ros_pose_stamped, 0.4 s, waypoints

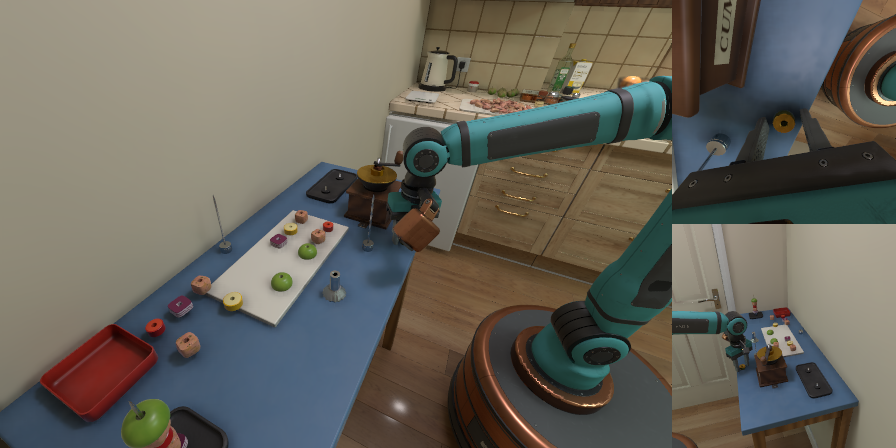R 590 100 14, 0 0 -100, -90 -43 0, 45. Camera 572 711 475, 25 -77 -59, -94 -33 3
pose: {position: {x: 0.5897, y: 0.1001, z: 0.0140}, orientation: {x: 0.847, y: -0.532, z: -0.002, w: 0.000}}
gripper: {position: 0.0449}

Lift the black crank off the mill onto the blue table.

pose: {position: {x: 0.5908, y: 0.0996, z: 0.0336}, orientation: {x: 0.817, y: -0.576, z: 0.017, w: -0.017}}
gripper: {position: 0.0448}
